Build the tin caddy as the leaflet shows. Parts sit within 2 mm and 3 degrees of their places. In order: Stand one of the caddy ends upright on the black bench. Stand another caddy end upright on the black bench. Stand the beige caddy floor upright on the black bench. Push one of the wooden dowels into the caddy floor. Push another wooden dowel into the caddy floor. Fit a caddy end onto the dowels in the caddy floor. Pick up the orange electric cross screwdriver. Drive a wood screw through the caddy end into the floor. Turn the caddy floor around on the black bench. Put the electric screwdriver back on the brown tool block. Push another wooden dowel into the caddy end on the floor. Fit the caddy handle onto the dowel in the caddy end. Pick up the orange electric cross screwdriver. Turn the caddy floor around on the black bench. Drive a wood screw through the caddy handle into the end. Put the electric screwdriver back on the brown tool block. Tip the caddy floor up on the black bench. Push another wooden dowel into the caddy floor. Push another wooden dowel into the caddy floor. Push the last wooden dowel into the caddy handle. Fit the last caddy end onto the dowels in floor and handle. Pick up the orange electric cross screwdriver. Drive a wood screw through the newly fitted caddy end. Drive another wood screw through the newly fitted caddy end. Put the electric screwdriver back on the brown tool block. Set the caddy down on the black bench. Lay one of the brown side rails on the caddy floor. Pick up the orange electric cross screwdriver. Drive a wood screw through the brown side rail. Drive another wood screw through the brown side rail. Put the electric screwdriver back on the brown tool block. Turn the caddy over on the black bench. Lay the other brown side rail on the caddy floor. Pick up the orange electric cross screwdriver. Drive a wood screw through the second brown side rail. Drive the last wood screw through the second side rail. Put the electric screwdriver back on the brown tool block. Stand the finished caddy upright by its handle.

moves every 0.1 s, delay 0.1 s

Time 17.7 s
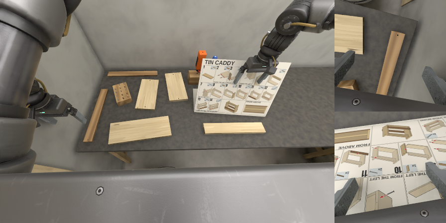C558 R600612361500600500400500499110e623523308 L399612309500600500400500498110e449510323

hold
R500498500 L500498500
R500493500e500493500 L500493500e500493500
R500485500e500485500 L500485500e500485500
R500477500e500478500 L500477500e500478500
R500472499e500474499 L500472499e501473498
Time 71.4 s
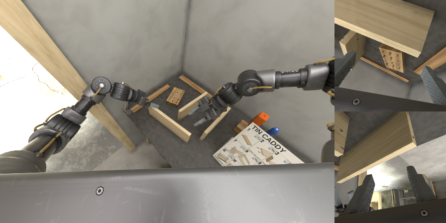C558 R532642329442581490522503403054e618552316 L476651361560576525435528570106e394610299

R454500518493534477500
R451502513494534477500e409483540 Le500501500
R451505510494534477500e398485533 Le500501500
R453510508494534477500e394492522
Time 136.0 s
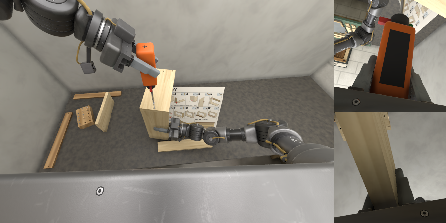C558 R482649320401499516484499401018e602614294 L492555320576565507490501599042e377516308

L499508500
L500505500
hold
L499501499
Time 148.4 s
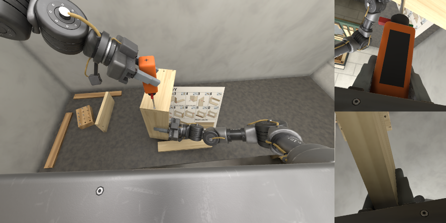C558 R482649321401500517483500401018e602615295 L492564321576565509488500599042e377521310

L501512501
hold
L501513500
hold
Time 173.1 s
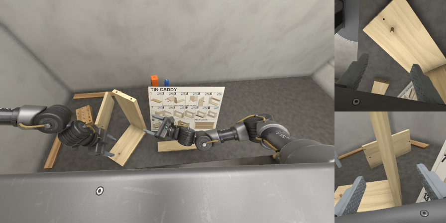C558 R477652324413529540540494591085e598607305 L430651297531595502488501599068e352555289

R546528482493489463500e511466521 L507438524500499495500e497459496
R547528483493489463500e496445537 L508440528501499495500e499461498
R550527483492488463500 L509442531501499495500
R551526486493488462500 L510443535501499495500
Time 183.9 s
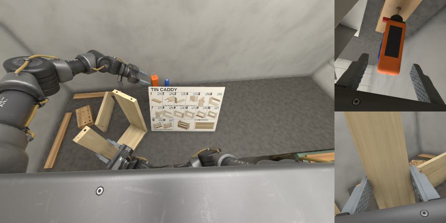C558 R424639291413500548548500587060e545635272 L470637394574565519476499597068e398565324

R500505500501500501500
R500506500
R500506500
R500504500
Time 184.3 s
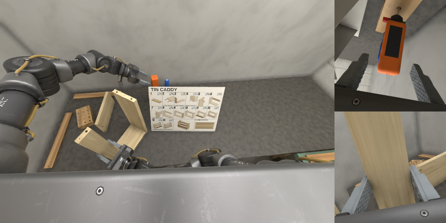C558 R424641291413499548548500587060e545636272 L470637394574565519476499597068e398565324

R500504500
hold
hold
hold
R500504500
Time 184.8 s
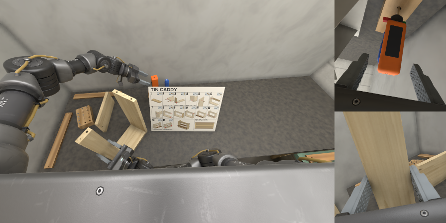C558 R424642291413499549549499587060e545636271 L470637394574565519476499597068e398565324

R500506500
R500510500
R499513500
R499516500
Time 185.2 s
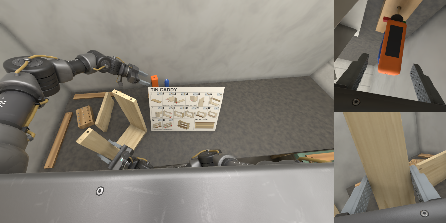C558 R424643291413499549549500587060e544636271 L470637394574565519476499597068e397565324

R499518500
R500517500
R500518500
hold
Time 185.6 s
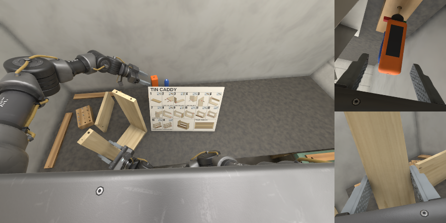C558 R424645292413495549549500587060e543636270 L470637394574565519476499597068e397565325

hold
R499521500
R499524500
R500525499
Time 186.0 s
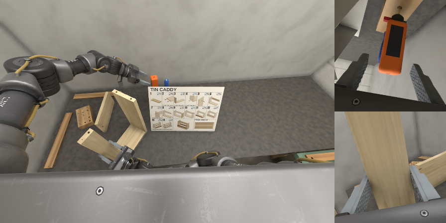C558 R423645292413493549549500587060e543636270 L470637394574565519476499597068e397565325

hold
hold
hold
L506507504499500500500
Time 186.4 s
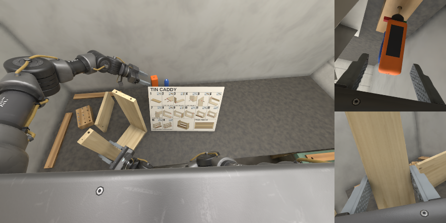C558 R423646292413493549549500587060e543637269 L470637394574565519476499597068e397565325

L515514507499501501500
L522520508498501501500
L524522509
L522521508
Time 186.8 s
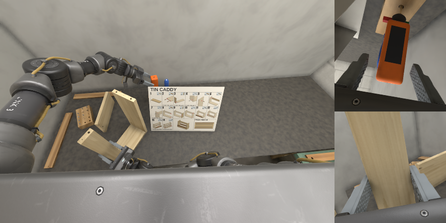C558 R423646292413493549549500587060e542637269 L478643397573566517477500597068e408570327

L518518506500500500500
L512514505
L508510503
L503506502
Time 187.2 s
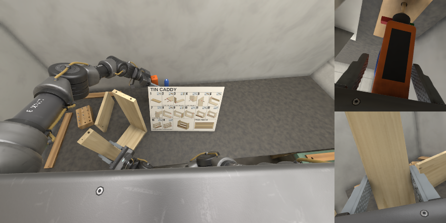C558 R423646292413493549549500587060e542637269 L485649398573566517477500597068e418575328

hold
hold
L498501501500500500460
L498501501500500500460
L498500501500500500460
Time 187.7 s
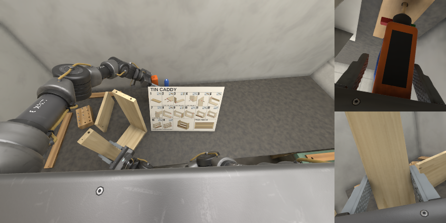C558 R424646292413493549549500587060e543637269 L485649398573566517477500597064e419575328

L498500502500500500460
L498501502500500499460
L498501501500500499490
L498501501500500500490
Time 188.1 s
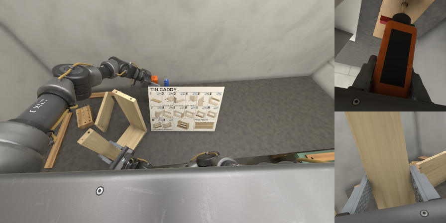C558 R424646292413493549549500587060e543637269 L485649399573566517477500597042e419575328

L498501501500500500490
R500520499
hold
hold
hold
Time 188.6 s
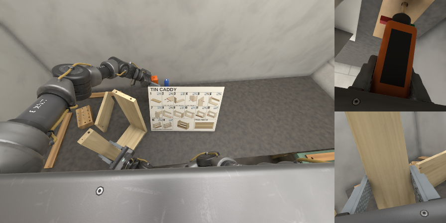C558 R424646292413493549549500587060e543637269 L485649398573566517477500597042e419575328

hold
hold
hold
L497502502
L496502503
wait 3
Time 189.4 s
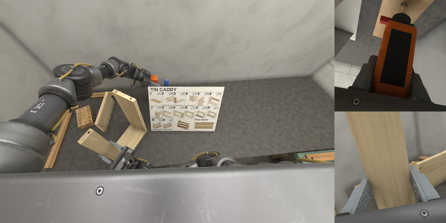C558 R423646292413493549549500587060e543637269 L485649399573566517477501597042e419575328

R500511499
R500503499497499494524
R500502499
R500501499
R500500500499500498500
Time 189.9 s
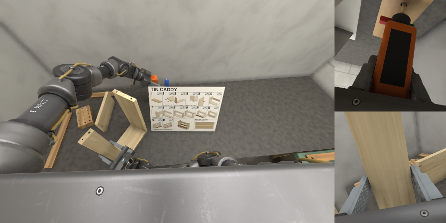C558 R424646291412498548548500588083e545636270 L485649399574565516477501597042e420575328

hold
hold
R501501500 L498501501
R510501496 L499493501
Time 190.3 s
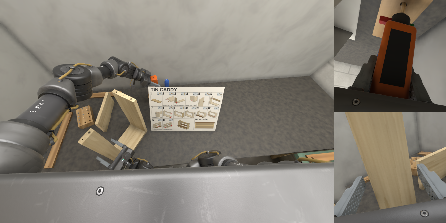C558 R424646291413499548548500587084e545636270 L485649399574565517477501597042e420575328

R521501492500500500466 L499483501
R535500494e531503505 L500467501500500501500
R545500502e541500512 L500456500
R548499521 L498453499
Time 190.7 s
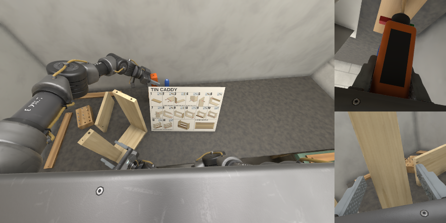C558 R434646289413500549549500587066e556637271 L485641399573566516477501597042e415568329

R546498537 L491456498500498500500e473469499
R544498546 L471465496500494499500e457475492
R543499546 L452475493500490499500e444483483
R543499546 L438482489500487499500e437489476
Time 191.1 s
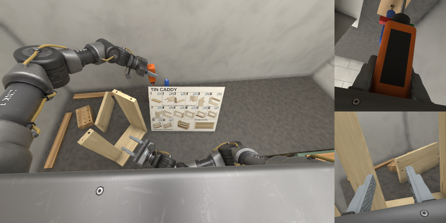C558 R453645303413499549549500587050e574631282 L478626398572566521472501596042e398558325

R542498545500500500500 L433484488500487499500e439492469
R536497542 L432486488501486499500e442492466
R527498539 L433486489501486500500
R510500528 L433488488500486500500
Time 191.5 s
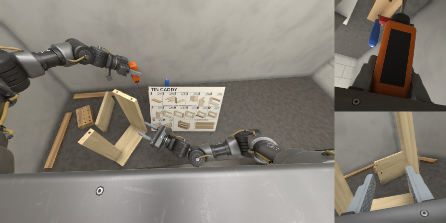C558 R469644320412499548548500588050e589623291 L452620394567565535454500589042e375554313

R496500516 L432488488500486500500
R492500505 L431489488500486499500
L432489488501486499500e465494463
L432491488500486500500e470494462
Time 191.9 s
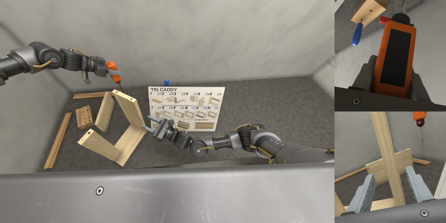C558 R469644326412499548548500588050e588622293 L424615390560565548437501578042e359552297

R501500500e500500499 L434494489500486500500e474496463
Re499499500 L434503489500486500500e479500466
L434514488500486500500e482505468
L434521488501486500500e485509471
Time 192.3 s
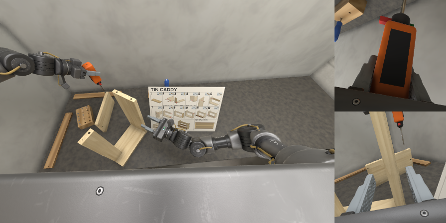C558 R469644327413499548548500587050e587622293 L397615386549564558423501564042e349552284

L435525489501487500500e489509474
L436526489500487500500
L440527489500487500500
L452527491500489500500
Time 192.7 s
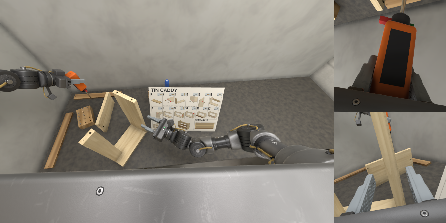C558 R469645327413499548548500587050e587622293 L371626382538564567413501549042e346557275

L466528493500492500500
L483524496
L495518499
L500509500
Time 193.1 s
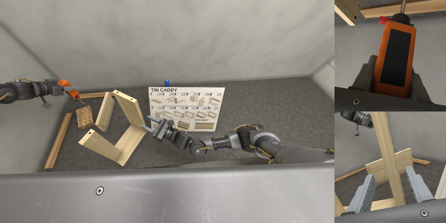C558 R469645326413499548548500587050e588622293 L359636380532564570409501541042e346562275

hold
hold
hold
hold
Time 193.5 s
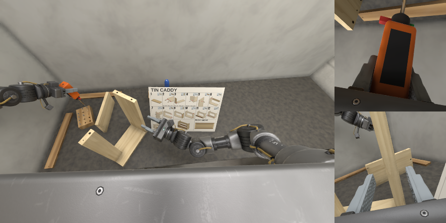C558 R469645327413499548548500587050e587622293 L359638380532564570409501541042e346563275

hold
L502498499
L503497498
L503497498
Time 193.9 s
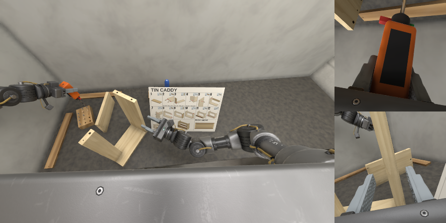C558 R469645326413499548548500587050e587622293 L360638379532564570409501541042e346562275

hold
hold
R500500500
R497500501
R492500504
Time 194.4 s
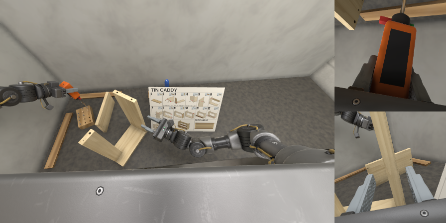C558 R469645327413499549549500587050e587622293 L360637379532564570409501541042e346562274

R484500509
R476499513499501500500
R470500515
R468500516
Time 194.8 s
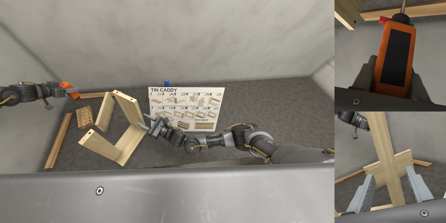C558 R460645331413500549549501587050e578623295 L360637379532564570409501541042e346562274

R470500516
R473500514
R481499510
R489499506
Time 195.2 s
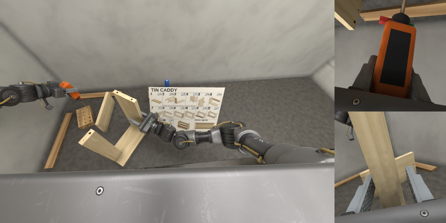C558 R449645337413499549549501587050e568623297 L360637379532564570409501541042e346562274

R496500503
hold
hold
R500499499500500500460
R500500499500500500460
